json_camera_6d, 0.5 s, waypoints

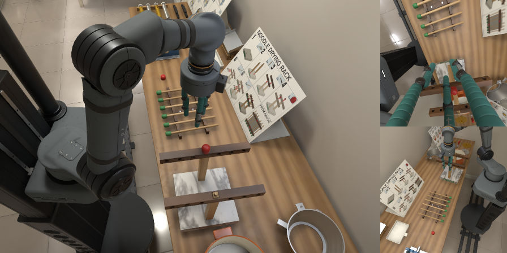R 17 -35 783, -5 57 82, 77 -50 39, 46. Base. Camera 900, 3 -58 -82
{"arm": {"position": [0.017, -0.035, 0.783], "rotation": [-0.631, -0.651, 0.422, 0.774, -0.497, 0.392], "gripper": 0.046}, "base": [0.000, 0.000, 0.000]}

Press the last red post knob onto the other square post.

{"arm": {"position": [-0.035, -0.136, 0.931], "rotation": [-0.632, -0.653, 0.418, 0.774, -0.500, 0.389], "gripper": 0.046}, "base": [0.000, 0.000, 0.000]}
